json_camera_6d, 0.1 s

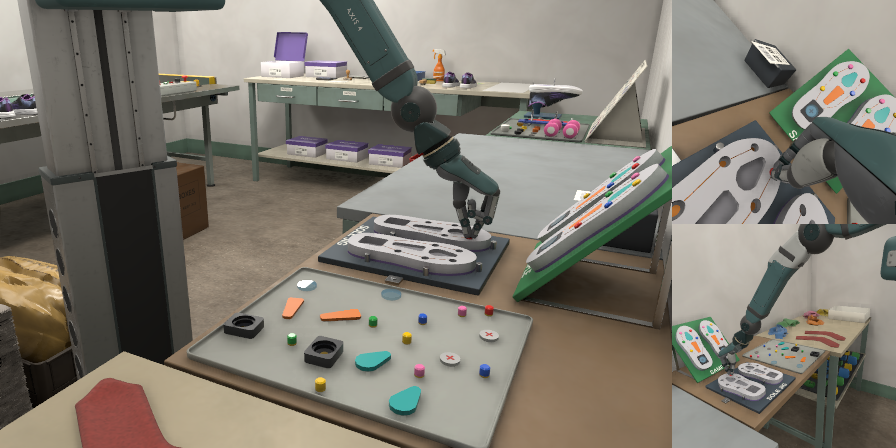R 238 11 980, -2 94 34, 96 11 -26, 0, tips 14 42 124, 16 52 126, 6 44 66. Camera 388, 0 -94 -34
{"arm": {"position": [0.238, 0.011, 0.980], "rotation": [0.279, -0.322, 0.905, 0.960, 0.114, -0.255], "gripper": 0.000, "thumb": [0.014, 0.042, 0.124], "index": [0.016, 0.052, 0.126], "middle": [0.006, 0.044, 0.066]}}

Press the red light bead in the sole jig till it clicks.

{"arm": {"position": [0.235, 0.018, 0.983], "rotation": [0.277, -0.325, 0.904, 0.961, 0.123, -0.250], "gripper": 0.000, "thumb": [0.015, 0.044, 0.123], "index": [0.016, 0.051, 0.125], "middle": [0.006, 0.044, 0.068]}}
